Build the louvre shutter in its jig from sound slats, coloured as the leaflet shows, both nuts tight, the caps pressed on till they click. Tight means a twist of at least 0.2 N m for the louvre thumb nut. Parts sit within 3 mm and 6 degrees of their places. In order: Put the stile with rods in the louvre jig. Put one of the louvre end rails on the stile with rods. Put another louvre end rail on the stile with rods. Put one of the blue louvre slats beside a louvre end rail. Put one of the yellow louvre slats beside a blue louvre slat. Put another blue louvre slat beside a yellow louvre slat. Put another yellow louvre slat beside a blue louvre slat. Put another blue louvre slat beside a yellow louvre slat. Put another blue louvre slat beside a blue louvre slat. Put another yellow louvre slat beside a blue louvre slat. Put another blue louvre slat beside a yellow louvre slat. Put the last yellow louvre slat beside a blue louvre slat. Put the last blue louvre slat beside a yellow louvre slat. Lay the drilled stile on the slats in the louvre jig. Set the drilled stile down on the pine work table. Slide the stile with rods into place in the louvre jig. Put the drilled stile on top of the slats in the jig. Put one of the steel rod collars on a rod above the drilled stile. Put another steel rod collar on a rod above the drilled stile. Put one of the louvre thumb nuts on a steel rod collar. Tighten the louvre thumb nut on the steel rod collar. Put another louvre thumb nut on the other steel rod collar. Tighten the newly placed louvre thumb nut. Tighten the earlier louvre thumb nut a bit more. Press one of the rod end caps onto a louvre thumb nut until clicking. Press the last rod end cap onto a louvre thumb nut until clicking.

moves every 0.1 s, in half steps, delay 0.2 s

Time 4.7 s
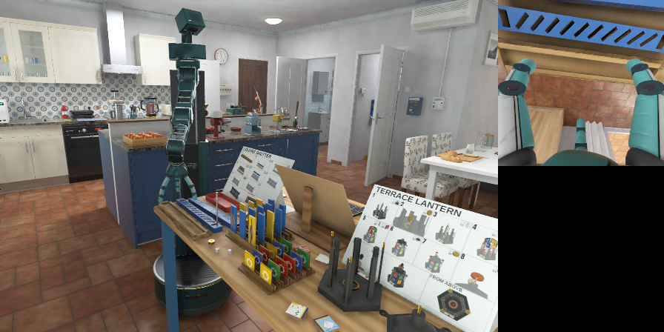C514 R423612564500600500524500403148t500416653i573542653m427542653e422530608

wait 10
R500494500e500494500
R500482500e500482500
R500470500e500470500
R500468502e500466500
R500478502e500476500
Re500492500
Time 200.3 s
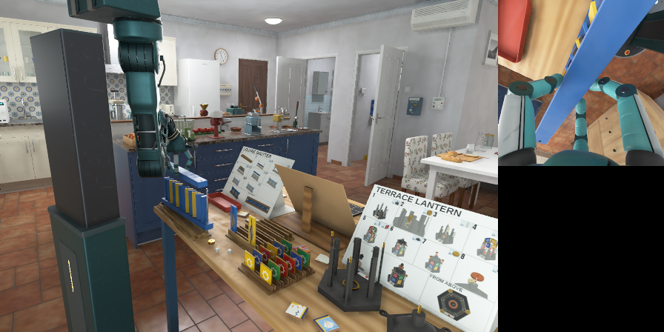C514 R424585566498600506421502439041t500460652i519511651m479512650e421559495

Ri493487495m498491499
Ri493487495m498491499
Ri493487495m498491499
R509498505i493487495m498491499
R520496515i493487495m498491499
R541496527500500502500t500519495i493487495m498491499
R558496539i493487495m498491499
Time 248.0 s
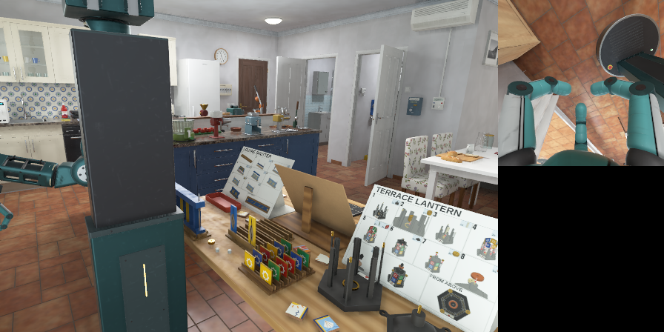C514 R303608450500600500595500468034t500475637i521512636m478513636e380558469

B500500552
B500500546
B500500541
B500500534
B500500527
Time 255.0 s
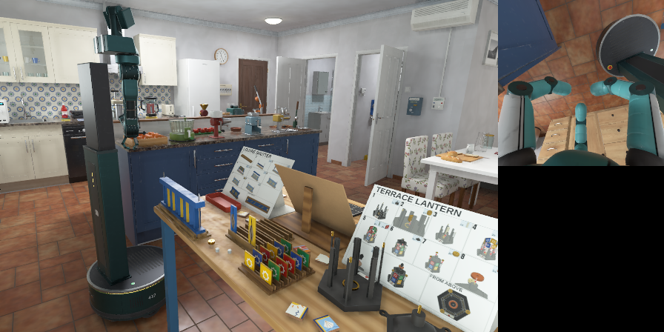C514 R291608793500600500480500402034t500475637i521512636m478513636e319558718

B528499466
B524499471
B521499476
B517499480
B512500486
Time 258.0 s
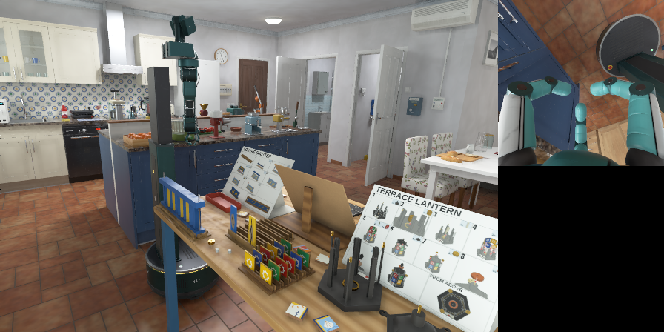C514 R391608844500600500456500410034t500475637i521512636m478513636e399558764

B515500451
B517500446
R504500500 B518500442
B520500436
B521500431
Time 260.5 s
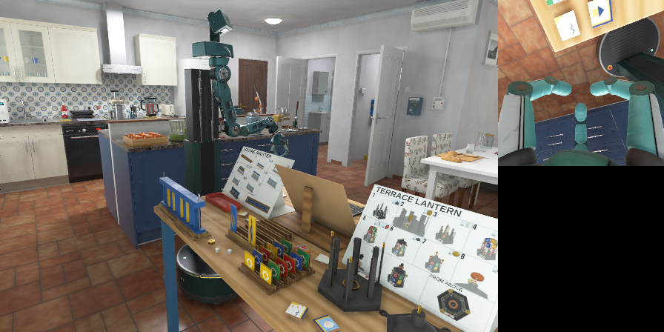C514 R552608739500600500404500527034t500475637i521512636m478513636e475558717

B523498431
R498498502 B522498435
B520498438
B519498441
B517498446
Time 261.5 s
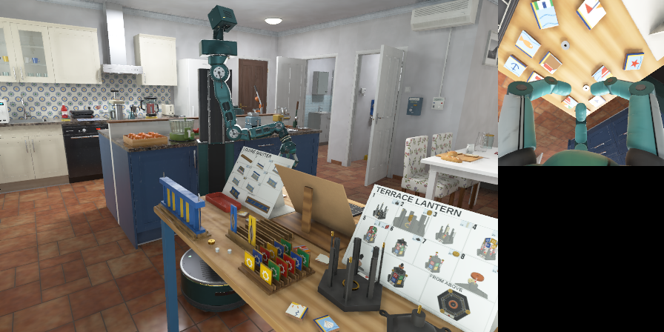C514 R557608674500600500424500565034t500475637i521512636m478513636e478558686

B507499477
B505499482
R500500502 B503499487
B502499492
R500500502
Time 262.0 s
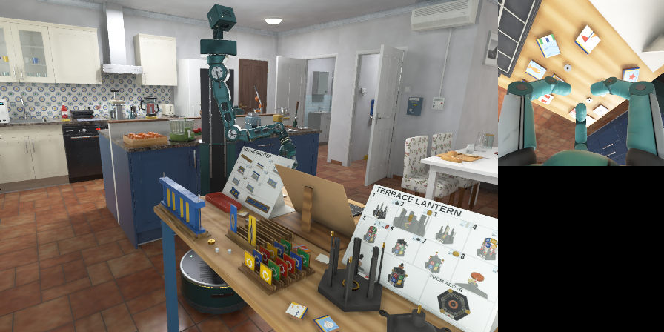C514 R555608663500600500429500571034t500475637i521512636m478513636e477558681

hold
hold
R500502500 B500500500
R504508500500498500500
R508520501500494500500
R514538502500488500500
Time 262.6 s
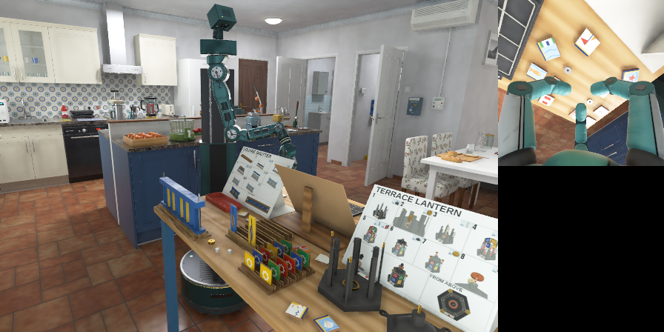C514 R555608663500600500430500571034t500475637i521512636m478513636e477558681

R520556500500482500500
R526574501500476500500
R530582502500474498500
R528578501500474498500
R524566501500478498500
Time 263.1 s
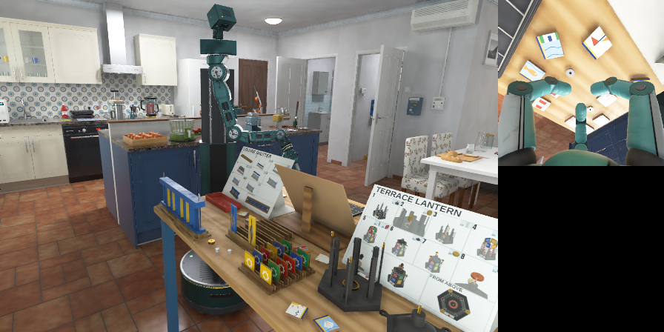C514 R560622663499600500420499559034t500475637i521512636m478513636e482557680

R518546502500484498500
R510528501498490498500
R504514500
hold
hold
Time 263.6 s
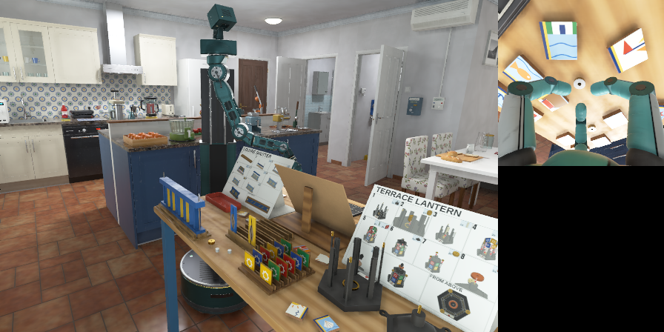C514 R565636663499600500412500547034t500475637i521512636m478513636e488555679

hold
R500508500
R500516500
R502528500
R502534500
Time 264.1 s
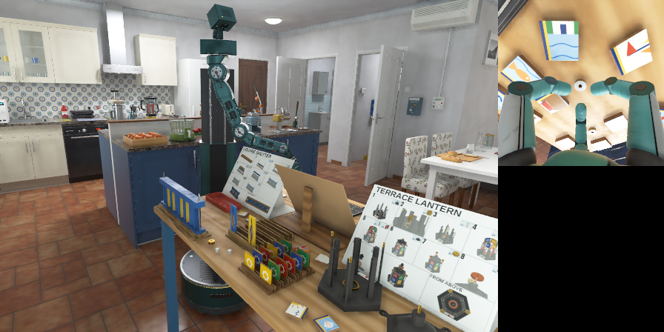C514 R565637663500600499412500547034t500475637i521512636m478513636e489555679

R500530500
R500520500
R500510500
hold
hold
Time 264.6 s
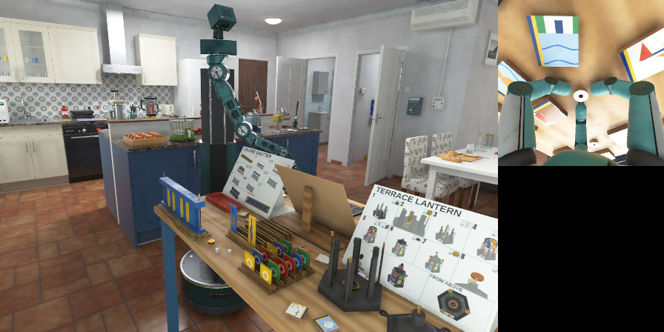C514 R565643663500600499412500547033t500475636i521512636m478513636e493553678

Rt500502500i498499500m502499500
Rt500504500i496498500m504498500
Rt500504500
Rt500504500i496498500m504498500
Rt500503500i496498500m504498500
Rt500503501i496498501m504498501
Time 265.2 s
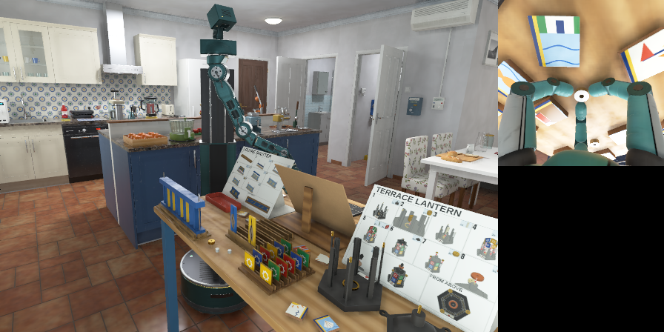C514 R566643663500600499412500547026t500479636i518510636m482511636e493553678

Rt500503501i496498501m504498501
Rt500504500i499499500m504498500
Rt500500499i498499499m502499499
Rt500502497i495497496m504498496
R498502500m505497496
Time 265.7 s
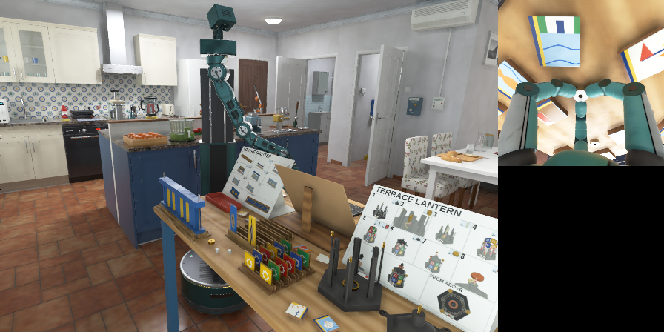C514 R565643663500600499412501547018t500483637i515509637m485508637e493553678

R498494500m504498497
R500484500
R502468500
R500458500
R498460500
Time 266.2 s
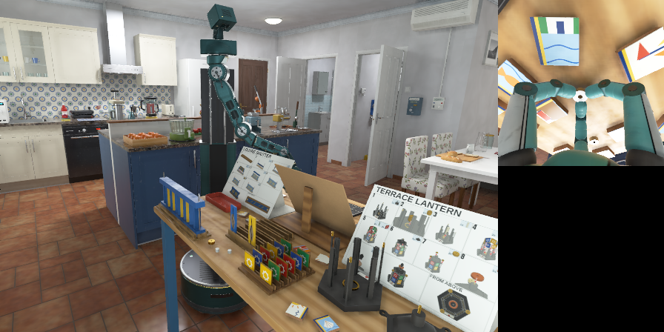C514 R565640663500600500412500547017t500482635i514508636m486508635e491554679

R500470500
R500484500
hold
hold
hold
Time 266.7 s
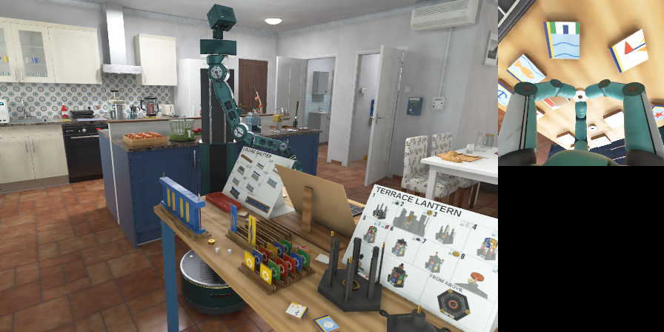C514 R565634663500600500412500547017t500482635i514508636m486508635e487555679

R500486500
R500470500500502500500
R500442500
R500418500502504500500
R500400500500506500500
R500392500500506500500
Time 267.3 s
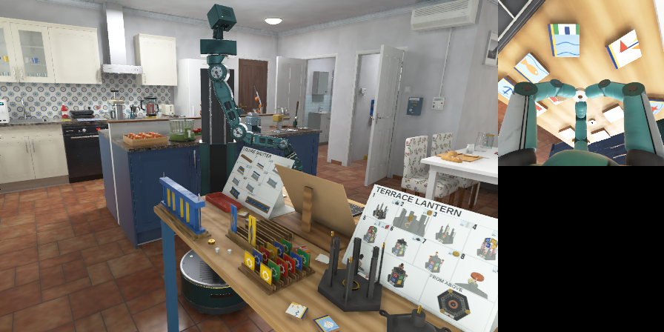C514 R565625663500600500412500548017t500482635i514508636m486508635e485556679

R498390500500504502500
R500388500500504502500
R502388500500506502500
R500388498502506502500
R497388496502506502500
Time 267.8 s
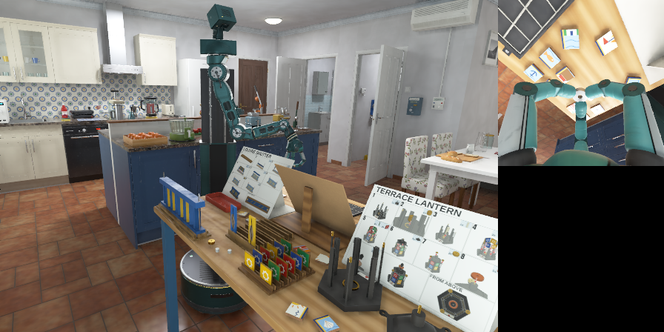C514 R565596663501600499414501552017t500482635i514508636m486508635e487555679

R489392491500508502500
R463416473500516502500
R435446454500526502500
R414474441500530502500
R407490436500532500500
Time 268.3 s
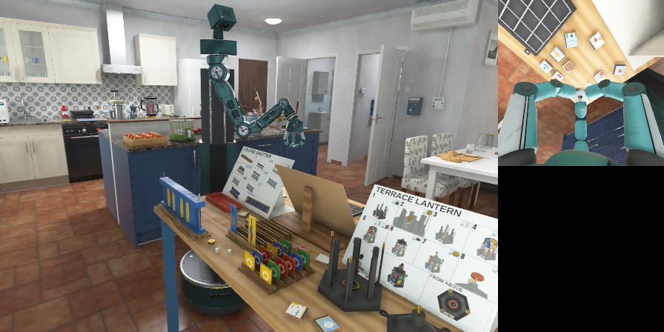C514 R560571660501600500420501560017t500482635i514508636m486508635e492553677

R405500436500532502500
R407502436500532502500
R409502437500532502500i497497498m503497498
R409502437500530502500i497497498m503497498
R407500436500530502500i497497498m503497498
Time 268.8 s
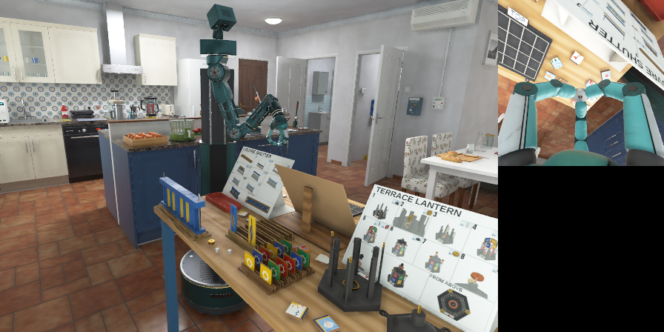C514 R536569644501600500440500580017t500482635i514508636m486508635e479557674

R405500436500532502500i497496498m503497498
R407500434498532502500i497496498m503497498
R407502436498532502500i497496498m503497498
R407502436500530502500i497496497m503497498
R414500441500528502500i497496497m503497498
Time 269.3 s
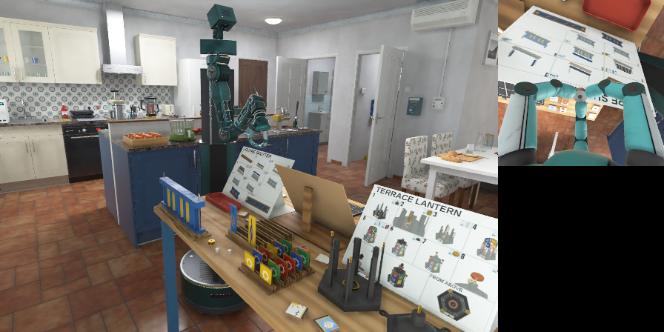C514 R512569627501600500465500594017t500482635i514508636m486508635e469559672

R446500461498518502500i497496497m503497498
R480500483498508502500i497496498m503497498
R498500498i497496498m503497498
Ri497496498m503497498
Ri497496498m503497498
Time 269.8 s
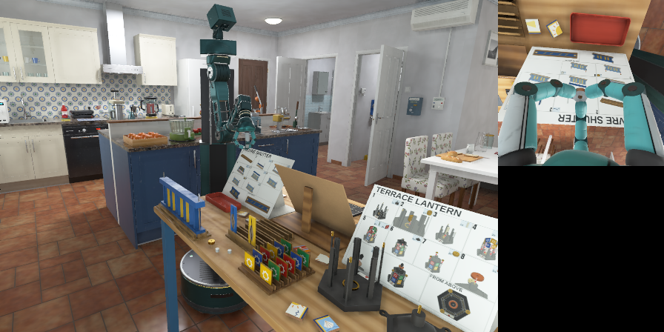C514 R497569617500600500481500598017t500482635i514508636m486508635e466559671

Ri497496497m503497498
R477502489500508500500i497496497m503497498
R437508472500520500500i497496497m503497498
R409512467500530500500i497496498m503497498
R404516476500532500500i497496498m503497498
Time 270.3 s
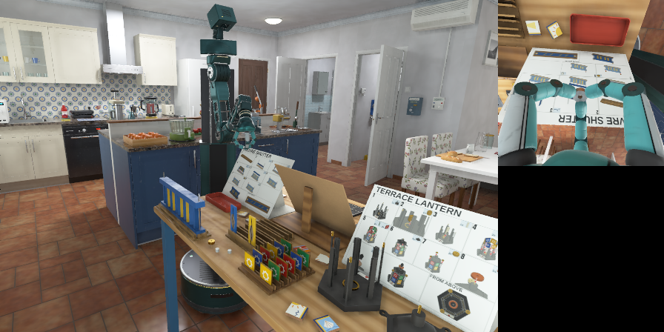C514 R494570616500600500485500599017t500482635i514508636m486508636e464560671

R409518487500532500500i497496498m503497498
R414520492500530502500i497496497m503497498
R418520492498528502500i497496497m503497498
R420520492498528502500i497496497m503497498
R421520490500528502500i497496498m503497498
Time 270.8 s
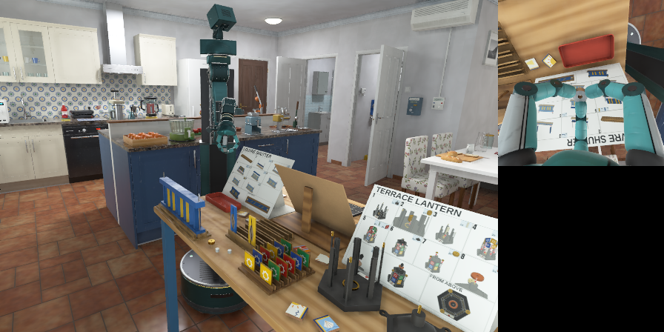C514 R470574611501600500513500599017t500482635i514508636m486508636e458561676

R419520490500528502500i497496498m503497498
R418520492500528502500i497496498m503497498
R418518492500528502500i497496497m503497498
R418518492500528502500i497496497m503497498
R419518490500528502500i497496497m503497498
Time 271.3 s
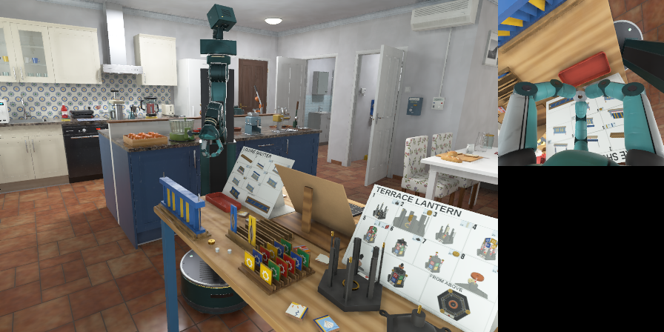C514 R449579609501600500538500593017t500482635i514508636m486508636e457561678

R419520490500528502500i497496498m503496498
R419520490500528502500i497496498m503496498
R418518492500528502500i497496498m503496498
R420518492500528502500i497496498m502496498
R420518492498528500500i497496497m502496498
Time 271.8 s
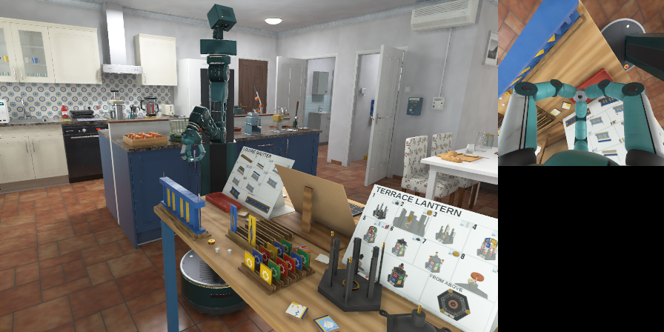C514 R427585606500600500560500580017t500482635i514508636m486508636e454560674

R419518490498528502500i497496497m502496498
R421520490500528502500i497496497m502496498
R423518491500528502500i497496498m502496498
R432516494500524502500i497496498m502496498
R450512496500516502500t500503499i497496498m502496498
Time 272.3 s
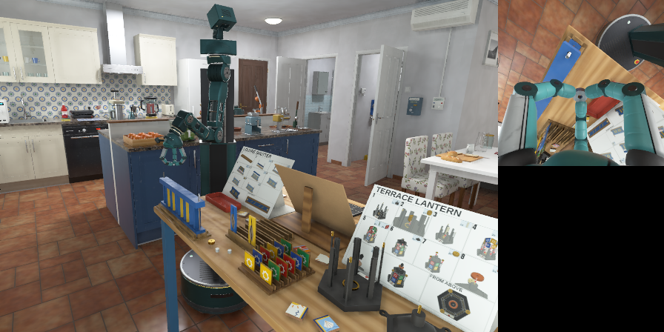C514 R406590604501600500578500562017t500482635i514508636m486508636e448559667

R472506497500510502500i497496498m502496498
R490500499i497496497m502496498
Ri497496497m502496497
Ri497496497m502496497
R500500500i497496498m502496498
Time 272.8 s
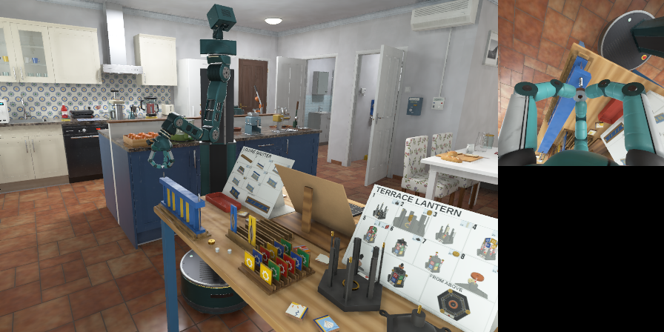C514 R397592603500600500585500553017t500482636i514508636m486508636e445558664

R500506500i498496497m502496498
R500516500i498496497m502496498
R502524500i498496497m502496498
R502526500i497496498m502496498
R502524500i497496498m502496498
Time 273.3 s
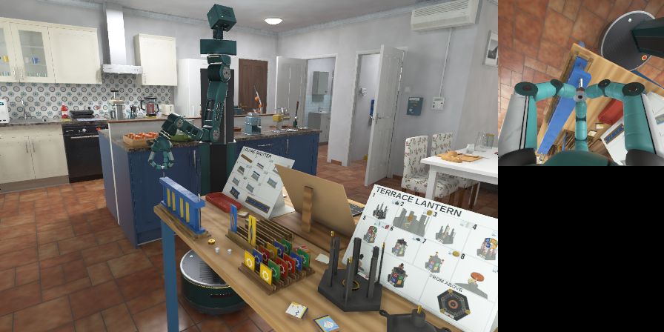C514 R397594603500600500585500553017t500482636i514508635m486508635e446558665

R502518500i497496498m502496498
R500510500i497496498m502496498
Ri497496498m502496498
Ri498496498m502496498
Ri498496498m502496498
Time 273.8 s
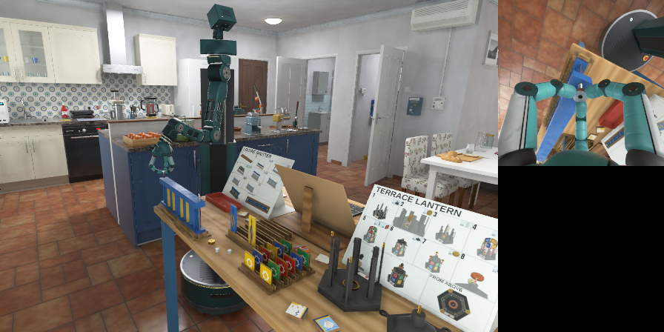C514 R397599603500600500585500553017t500482636i514508636m486508635e446559666

Rt500503498i498496498m502496498
R502506500i498496498m502496498
R502518500i498496498m502496498
R500526500i498496497m502496498
R500528500i498496497m502496498
R500522500i498496497m502496498
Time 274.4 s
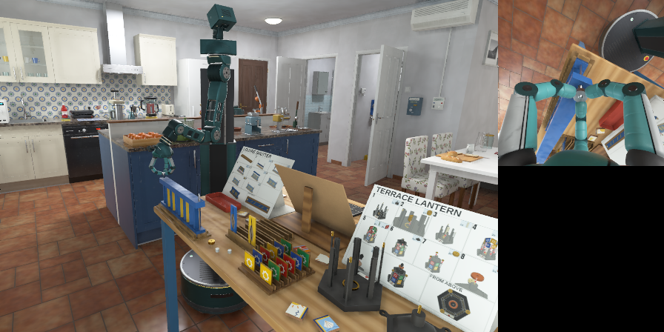C514 R397602603500600500585500553017t500483636i514508635m486508635e447559667

Ri498496498m502496498
Ri497496498m502496498
Ri498496498m502496498
Ri497496498m502496498
Rt500501499i499498499m501498499
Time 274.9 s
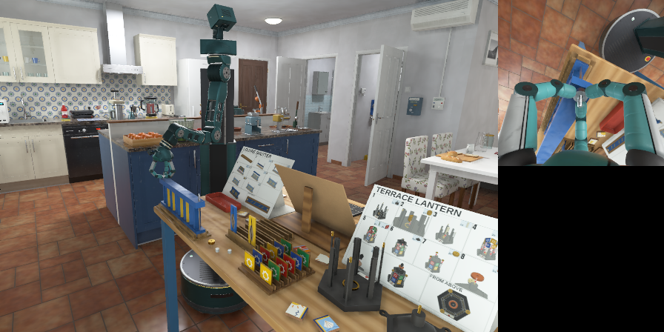C514 R397605603500600500585501553017t500483636i514508635m486508635e447559668

Rt500501500i499500500m501500500
Rt500499500i501500500m499500500
Rt500498500i502501500m498501500
R500494500t500497500m498501500
R500484500t500497500i503501500m497501500
R500470500t500496500i504503500m496502500
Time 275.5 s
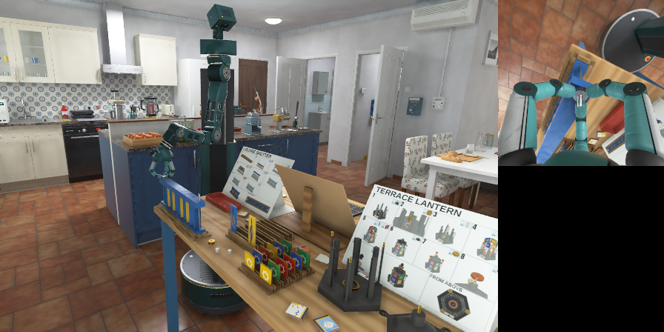C514 R397605603500600500585501553021t500481636i516509636m484509636e447559668

R498454500m496502500
R500452500500500498500i503502501
R500464500m498501501
R500472500t500499501
R500470498
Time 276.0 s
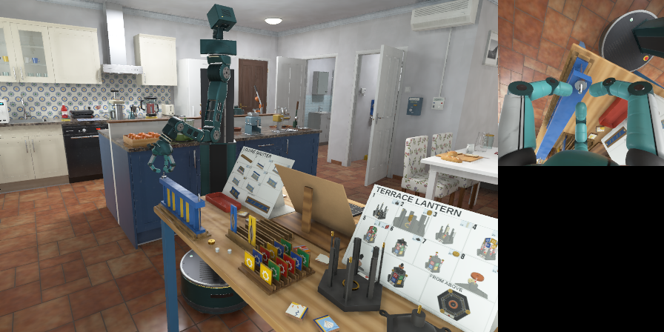C514 R397595603500600499585500553030t500476636i520512636m480512636e446558665

R500454498502502500500
R500428500502504500500
R513414493500500500500t500499500i501501500m499501500
R536414482500494500500
R562436467502488498500
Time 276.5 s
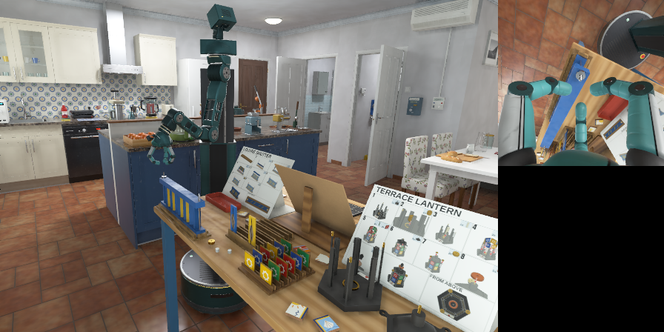C514 R397582603500600500586500552032t500475637i521512636m479512637e443557660

R586466456502482498500
R600492452502478498500
R604500454502476498500
R606502458500476498500
R607500464500476498500
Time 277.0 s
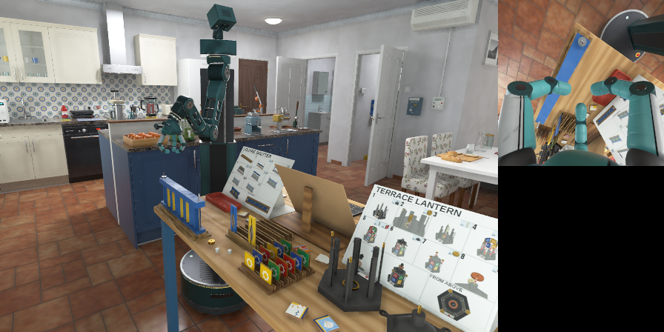C514 R417571593500600501577499564034t500475637i522512636m478513637e448555652

R610500473500476498500
R611500479500476498500
R613502485500476498500
R614500491500476496500
R613500499502476498500
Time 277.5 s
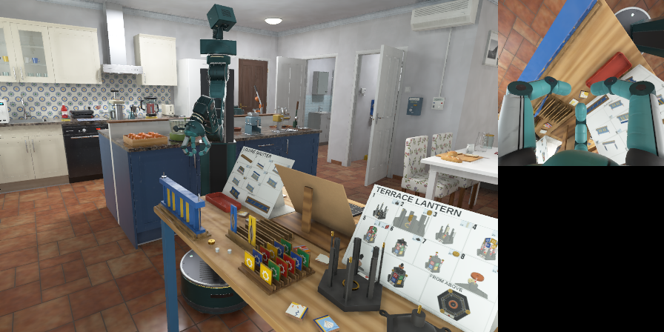C514 R446571586500600501561499579034t500475637i522513636m478513637e458554650

R612500507502476498500
R611500513500476498500
R610500519500476498500
R610500527500476498500
R609500533500476498500
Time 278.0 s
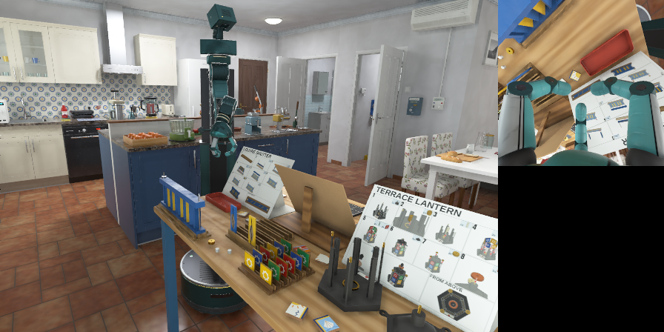C514 R476571587500600503543497590034t500475637i522513636m478513637e468554651

R606500539500476498500
R603500547500476500500
R578500540500482498500
R538500521500490498500
hold
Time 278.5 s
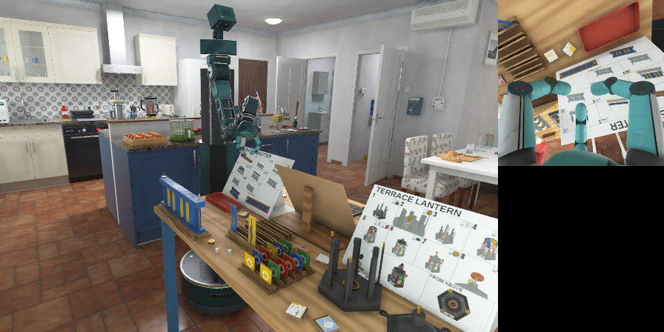C514 R504571597499600502522498598034t500475637i522513636m478513637e477554655

hold
hold
hold
R539500525502490500500
R578500552500480500500
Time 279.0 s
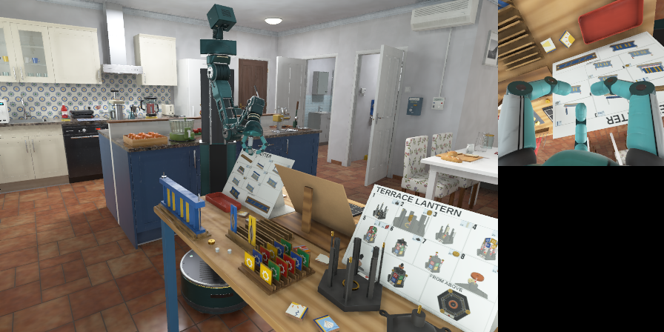C514 R506571598500600503519497598034t500475637i522513636m478513637e478554655

R595498568500476500500
R590500573500476500500
R583500578500476500500
R577500584500476500500
R572498587500476498500
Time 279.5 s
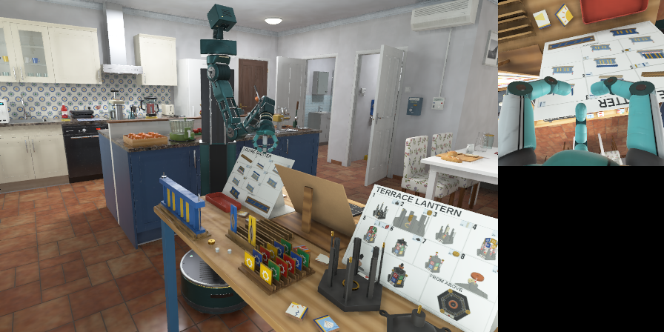C514 R526571613499600503502497600034t500475637i522513636m478513637e485553662

R568498591500476498500
R561498594500478500500
R557500599500476500500
R550500603500476498500
R542500604502476498500
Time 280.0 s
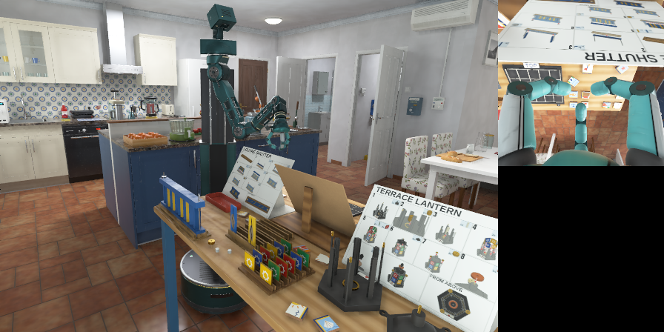C514 R543571637498600501480499598034t500475637i522513636m478513637e491553672

R536498605502476498500
R529498608500476498500
R523500612500476498500
R517500613500478500500
R511498612500478500500
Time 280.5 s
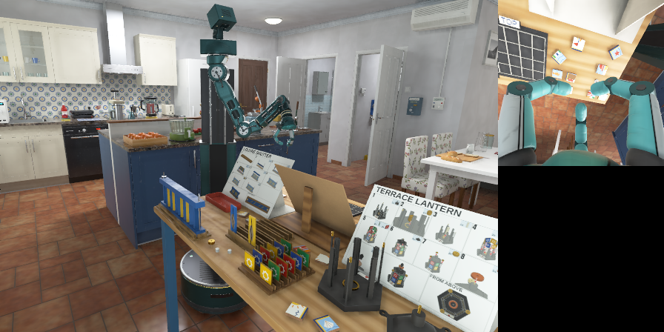C514 R553571665499600500459499591034t500475637i522513636m478513637e494552683

R505500611500478498500
R505514607502482498500
R507532595502490500500
R511564562502506500500
R513594530502522500500
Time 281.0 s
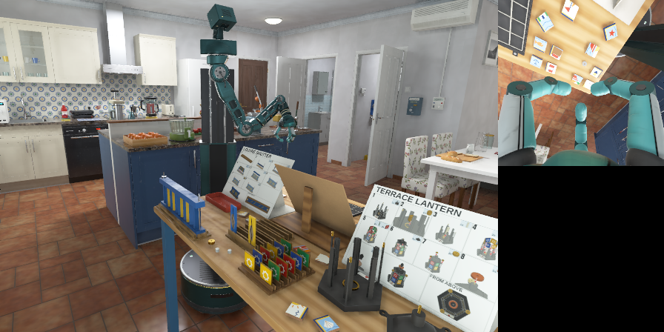C514 R556573694500600500443500582034t500475637i522513636m478513637e493552694

R509612507502532500500
R502614498502534500500
R495612495500532498500
R489610495500528498500
R489612495498520498500
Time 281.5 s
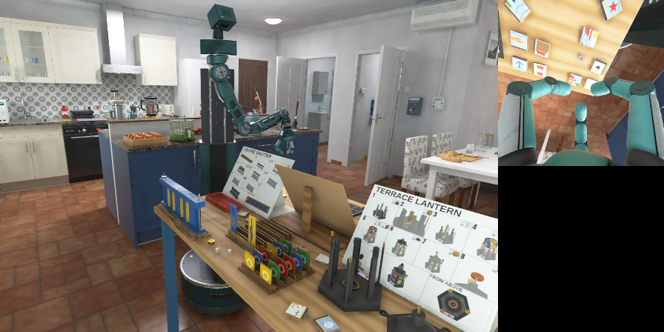C514 R558599700499600501463499593034t500475637i522513636m478513637e490553694

R491612495498512498500
R496604498500506498500
R500594500
R500568500
R498544500
